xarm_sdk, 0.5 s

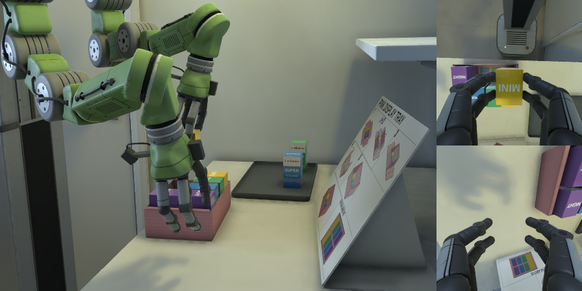R 490 -385 106, 15 27 -95, -2 96 27, 56, tips 19 -36 146, 18 36 147, -18 37 147, -18 -36 146. L 388 -84 188, -25 1 -97, -1 100 1, 41, tips 18 28 146, 18 -29 146, -18 -28 146, -18 29 146. Base. Camera 745 -1184 405, -24 95 -21, 97 24 -2
right.set_servo_cartesian([489.8, -384.7, 106.5, 163.9, 8.6, 178.8])
right.set_gripper_position(379)
right.move_thumb(18.6, -35.9, 146.4)
right.move_index(18.4, 36.3, 146.8)
right.move_middle(-18.4, 36.6, 146.9)
right.move_ring(-18.4, -35.7, 146.5)
left.set_servo_cartesian([388.1, -84.5, 187.9, 179.3, -14.7, -179.2])
left.set_gripper_position(277)
left.move_thumb(18.2, 28.5, 146.4)
left.move_index(18.4, -28.7, 146.4)
left.move_middle(-18.4, -28.4, 146.2)
left.move_ring(-18.4, 28.8, 146.2)
base.move(0.0, 0.0, 0.0)

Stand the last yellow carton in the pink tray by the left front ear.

right.set_servo_cartesian([490.0, -384.4, 106.5, 164.0, 8.5, 178.8])
right.set_gripper_position(378)
right.move_thumb(18.6, -36.5, 146.6)
right.move_index(18.4, 36.4, 146.7)
right.move_middle(-18.4, 36.9, 147.0)
right.move_ring(-18.4, -36.0, 146.5)
left.set_servo_cartesian([383.3, -93.5, 185.8, 179.9, -15.1, -177.3])
left.set_gripper_position(177)
left.move_thumb(18.2, 22.3, 145.1)
left.move_index(18.4, -19.4, 144.8)
left.move_middle(-18.4, -18.9, 144.1)
left.move_ring(-18.4, 20.0, 144.6)
